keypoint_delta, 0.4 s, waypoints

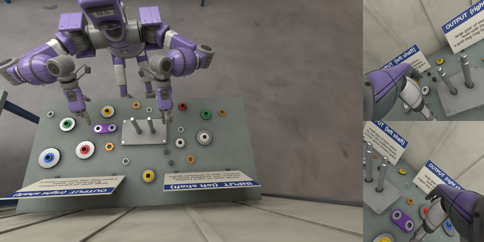R -387 752 322, 0 100 0, 19 0 -98, 72, tips 15 -12 123, 15 106 124, 6 43 74, -10 40 66. L -43 739 329, 0 100 0, -19 0 98, 96, tips 15 12 123, 21 -106 124, 4 -106 125, -13 -107 122. Base. Camera 944, 6 93 35, 100 -6 0

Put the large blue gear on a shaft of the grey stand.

R473513480505501490496501512t500510502i500491502m500500500r500500500 L500500500
